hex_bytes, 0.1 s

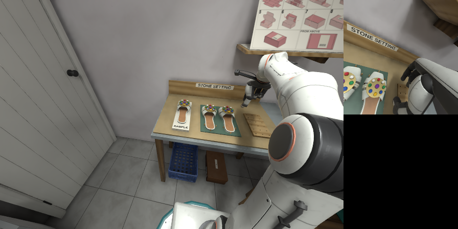R 444 395 589, -1 100 1, 54 0 84, 37, tips 21 26 166, 22 107 167, 9 62 105, -14 57 94, -30 56 84. Base. Camera 1364, 0 64 77, 100 0 0

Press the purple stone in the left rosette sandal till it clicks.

7F87FE7FC80D7EA808B9C800800800800800800800800800800800800800800800800800800
